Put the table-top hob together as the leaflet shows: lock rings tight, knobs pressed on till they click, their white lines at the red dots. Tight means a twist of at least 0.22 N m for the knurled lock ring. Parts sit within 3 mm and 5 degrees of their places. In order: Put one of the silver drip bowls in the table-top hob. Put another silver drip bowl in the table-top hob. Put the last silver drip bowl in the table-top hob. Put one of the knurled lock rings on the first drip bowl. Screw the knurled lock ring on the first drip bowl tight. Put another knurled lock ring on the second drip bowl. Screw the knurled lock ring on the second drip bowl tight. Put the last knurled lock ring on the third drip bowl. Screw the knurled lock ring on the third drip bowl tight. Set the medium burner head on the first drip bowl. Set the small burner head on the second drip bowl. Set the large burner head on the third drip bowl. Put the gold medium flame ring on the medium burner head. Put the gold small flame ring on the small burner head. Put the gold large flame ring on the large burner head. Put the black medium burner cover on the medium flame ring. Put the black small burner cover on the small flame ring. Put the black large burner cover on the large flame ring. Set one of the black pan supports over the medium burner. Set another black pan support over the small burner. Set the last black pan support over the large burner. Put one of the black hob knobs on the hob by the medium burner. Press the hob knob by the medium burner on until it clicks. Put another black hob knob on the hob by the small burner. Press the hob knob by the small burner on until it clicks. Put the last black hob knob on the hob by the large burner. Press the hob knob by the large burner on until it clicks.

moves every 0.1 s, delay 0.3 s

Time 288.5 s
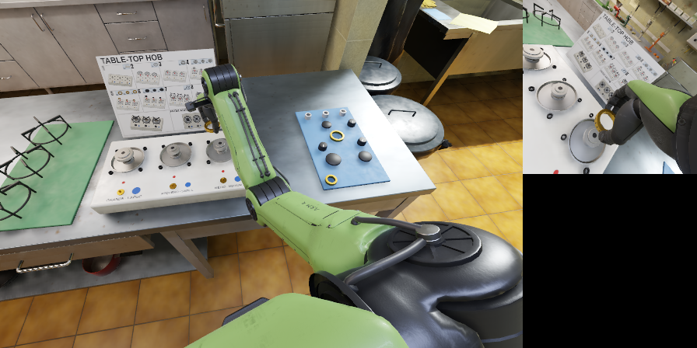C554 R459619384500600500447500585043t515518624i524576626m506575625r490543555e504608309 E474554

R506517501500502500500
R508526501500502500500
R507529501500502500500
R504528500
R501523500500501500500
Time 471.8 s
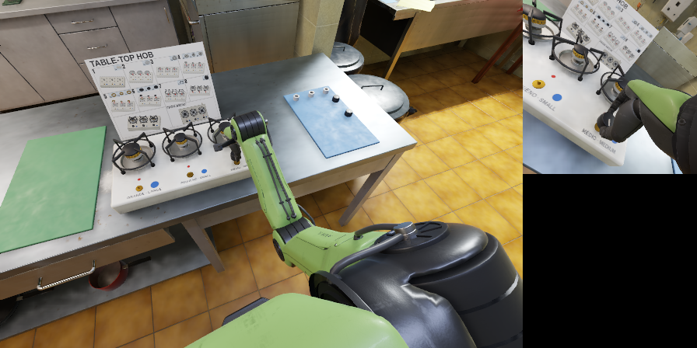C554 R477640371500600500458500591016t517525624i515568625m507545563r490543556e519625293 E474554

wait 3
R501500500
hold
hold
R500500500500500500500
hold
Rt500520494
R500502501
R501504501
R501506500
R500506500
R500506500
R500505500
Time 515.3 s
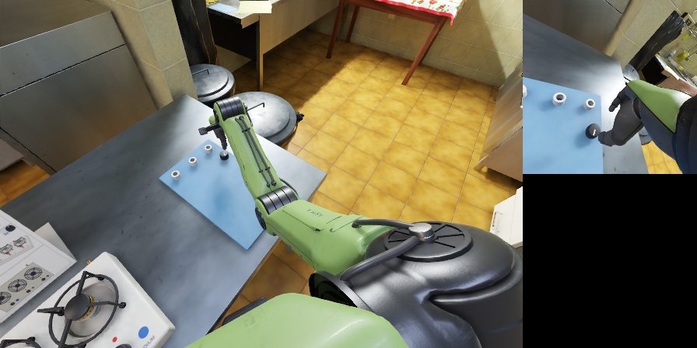C554 R462647388500600500453500588031t515515624i515578625m506543574r490540566e509614305 E474554

R500500500
hold
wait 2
R499509500
R499518499
R499522499
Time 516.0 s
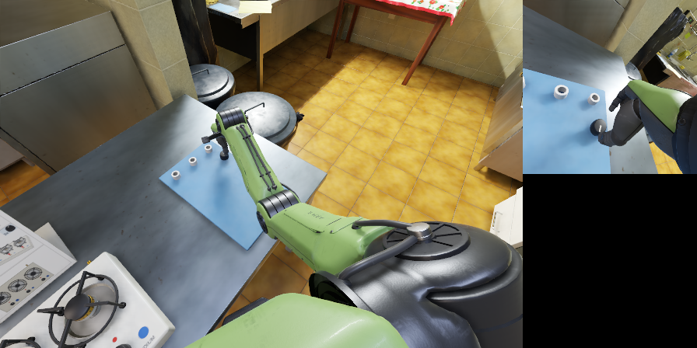C554 R462651388500600500453500588031t515515624i515578625m506543574r490540566e510615305 E474554

R499520500
R500512500
hold
hold
R500500500t500505500i500496500
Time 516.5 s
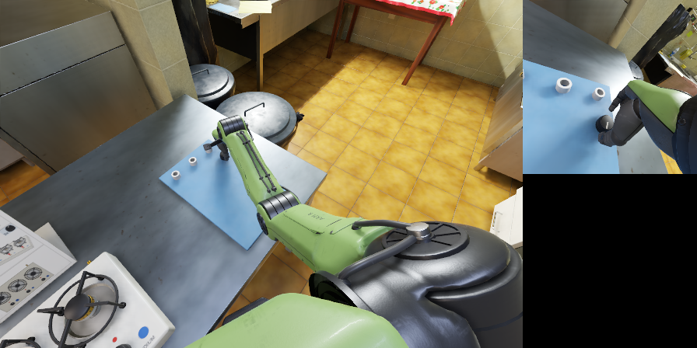C554 R462660388500600500453500588031t515515624i515578625m506543574r490540566e510615304 E474554

Rt500513500i500488500
Rt500513500i500488500
Rt500511500i500488500
Rt500501499i500496499
Rt501509497i502489497m500500498r500500498
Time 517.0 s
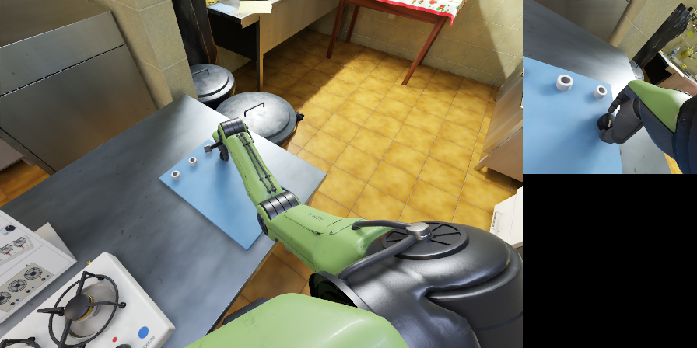C554 R462660388500600500453500588017t515524625i515570626m506543574r490540566e510615304 E474554

Rt502517495i503483494m500500497r500500497
Rt502521494i503482494m500500497r500500497
R500498500t502521494i502481494m500500497r500500497
R500488500i502482495m500500497r500500497
R500477500m500500497r500500497
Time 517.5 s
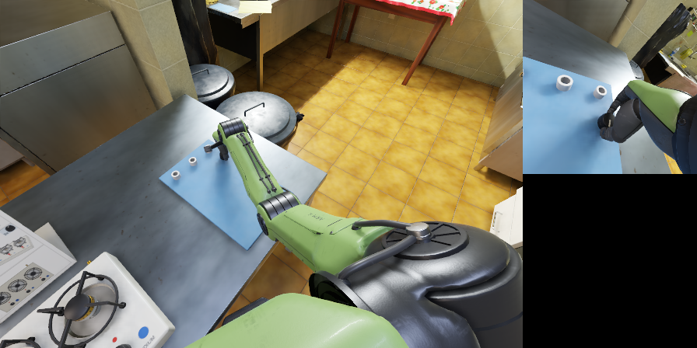C554 R462660388500600500453500588016t515524624i516567625m506543571r490540564e510615304 E474554

R500465500m500500497r500500497
R500457500
R499453500i502481494m500500497r500501497
R499453500
R500452501m500500497r500501498
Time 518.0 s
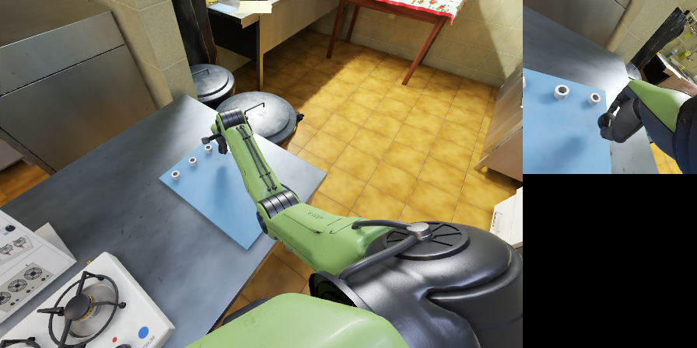C554 R462647388500600500453500588015t515525624i516568625m506544567r490540559e509614305 E474554

R502454502
R507462507500503500500m500501498r500501499
R510473511500504500500
R508486508500503500500
R503495503
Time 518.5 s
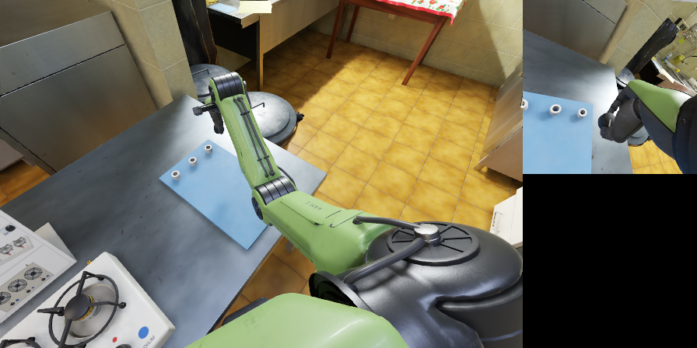C554 R463623390500600500454499589016t515525624i515568625m506544563r490542556e507607312 E474554

hold
hold
hold
hold
B498500502
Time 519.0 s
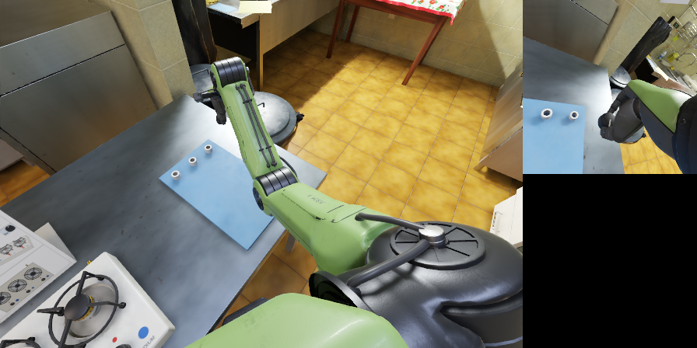C554 R465619392500600500457499590016t515525624i515568625m506545563r490542556e508605314 E474554

B493500509
B486500518
B479499528
R499498497 B472499537
B465499545
B458498553
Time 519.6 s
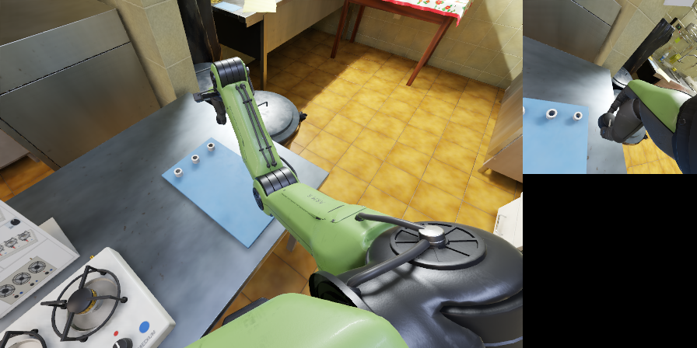C554 R465619391500600500457500590016t515525624i515568625m506545563r490542556e507605312 E474554

B453498561
B449497567
R500499499 B445496573
B441496577
B439496578
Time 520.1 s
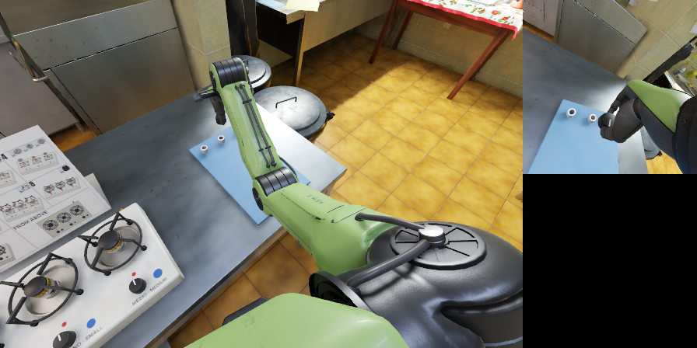C554 R465619392500600500456500590016t515525624i515568625m506545563r490542556e506605311 E474554

B438495581
B438495583
R499500500 B438495581
B439495579
B441496576
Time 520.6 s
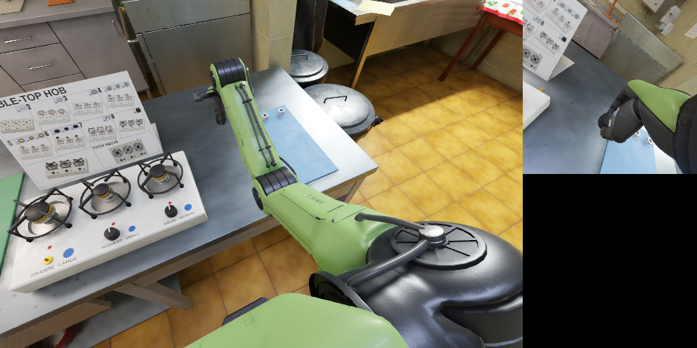C554 R464619392500600500456500590016t515525624i515568625m506545563r490542556e506605311 E474554

R501500500500500500500 B445496570
B449496567
B454497561
B459497551
R501500501 B465498544
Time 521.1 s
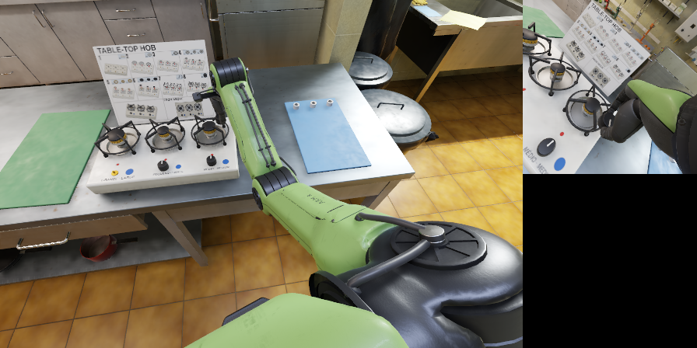C554 R464619392500600500456500590016t515525624i515568625m506545563r490542556e506605312 E474554

B472498536
B480499526
B487499517
R501502502 B494499509
B504499511
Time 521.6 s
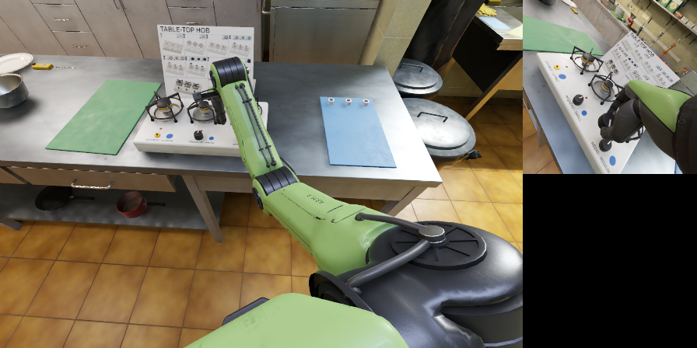C554 R464619392500600501456499590016t515525624i515568625m506545563r490542556e507605314 E474554

B518499524
R497501502 B532500545
B543502564
R494503504 B549503572
B551503572
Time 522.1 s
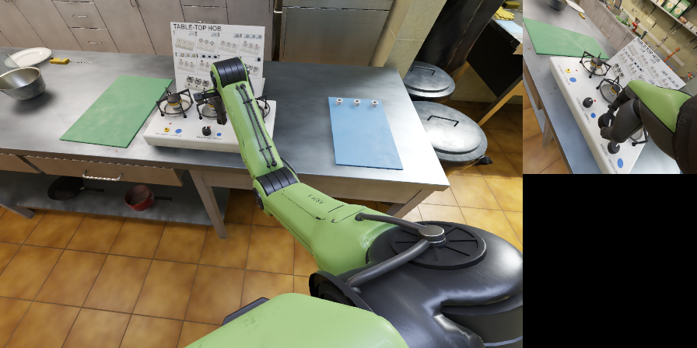C554 R464618392499600501457499590016t515525624i515568625m506545563r490542556e503605317 E474554

B547503566
B539503556
B527502540
B513501520
R503498497
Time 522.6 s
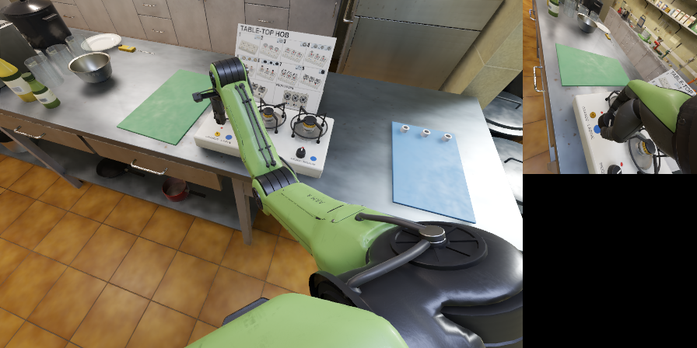C554 R464619391500600500456500590016t515525624i515568625m506545563r490542556e505605315 E474554

hold
R503498498
hold
hold
hold
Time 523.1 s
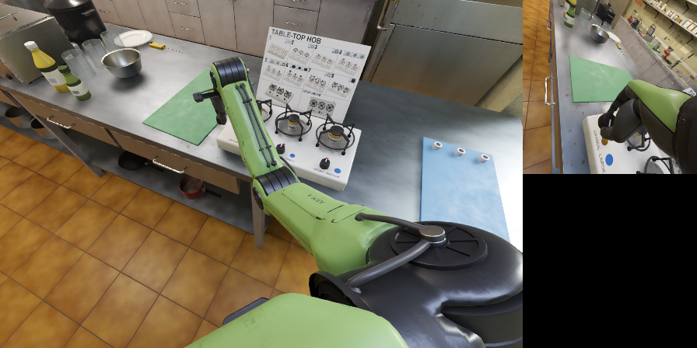C554 R465619392500600500456499590016t515525624i515568625m506545563r490542556e507605315 E474554

hold
R510505506500504500500
R519515515500508500500
R525528520500509500500
R525537519500509500500
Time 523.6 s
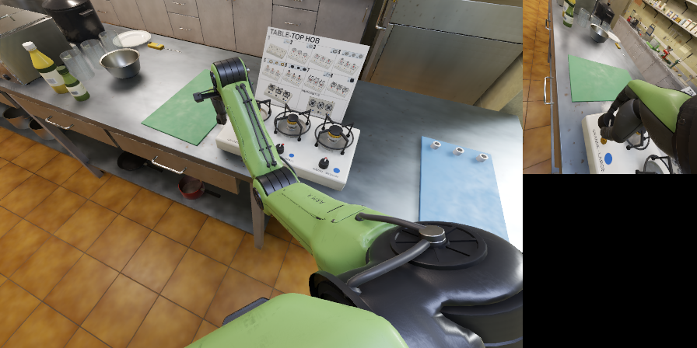C554 R465619392500600500457500590016t515525624i515568625m506545563r490542556e508605315 E474554

R518539512500506500500
R509534504
R502520501
hold
R500500500
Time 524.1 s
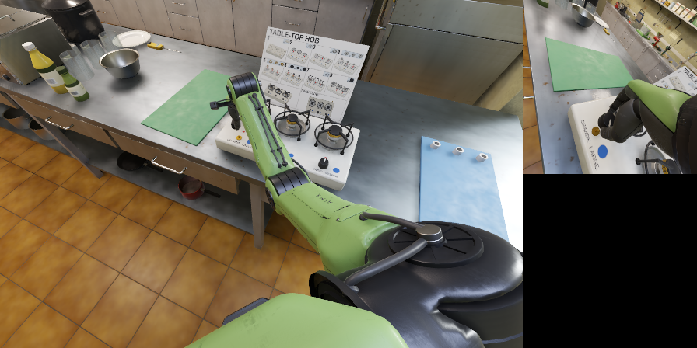C554 R475636400500600500470500595016t515525624i515568625m506545563r490542556e515608314 E474554

hold
hold
hold
hold
hold
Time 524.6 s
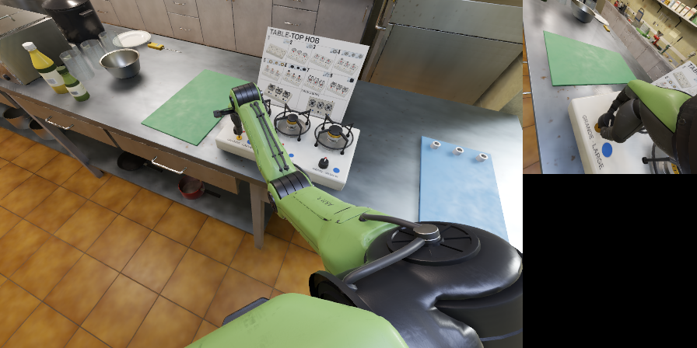C554 R476639400500600500470500595016t515525624i515568625m506545563r490542556e516609314 E474554

hold
R499500500
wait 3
R500501500
R501503499
R501504499
R501504500
R500505500
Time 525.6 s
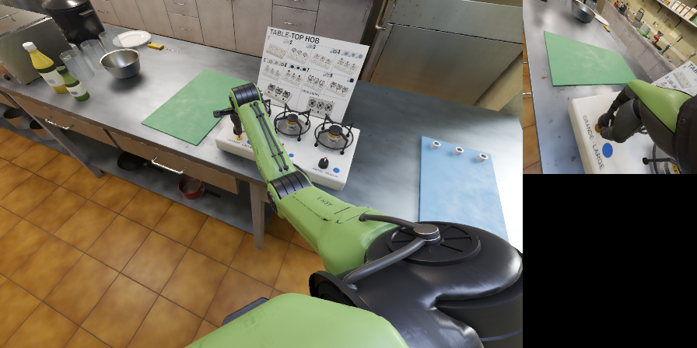C554 R476640400500600500470500595016t515525624i515568625m506545563r490542556e516609314 E474554

R500506500
R500505500
R500504500
R500505499
R500505499
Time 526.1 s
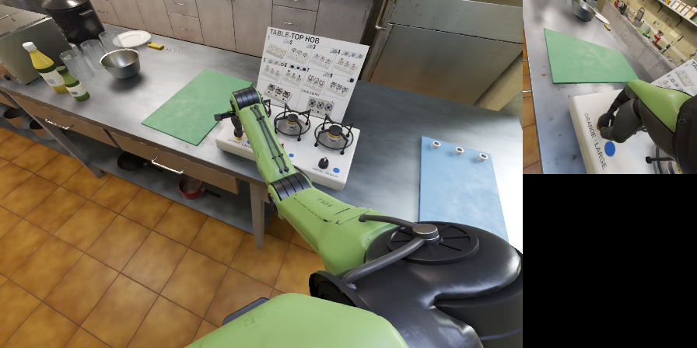C554 R476642400500600500470500595016t515525624i515568625m506545563r490542556e516610313 E474554

R500505500
R500505500
R500504500
hold
hold
